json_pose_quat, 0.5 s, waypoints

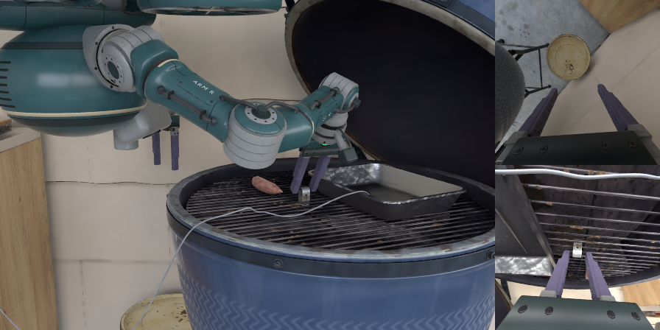R 347 -275 870, 18 48 -86, -93 36 1, 31. L 362 260 826, 0 0 -100, 0 100 0, 80. Camera -412 -945 1142, 65 72 -22, 74 -67 0
{"right": {"position": [0.347, -0.275, 0.870], "rotation": [0.216, -0.543, 0.797, 0.151], "gripper": 0.031}, "left": {"position": [0.362, 0.260, 0.826], "rotation": [0.000, 0.000, 1.000, 0.000], "gripper": 0.080}}

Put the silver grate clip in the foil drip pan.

{"right": {"position": [0.347, -0.275, 0.854], "rotation": [0.217, -0.543, 0.797, 0.151], "gripper": 0.013}}
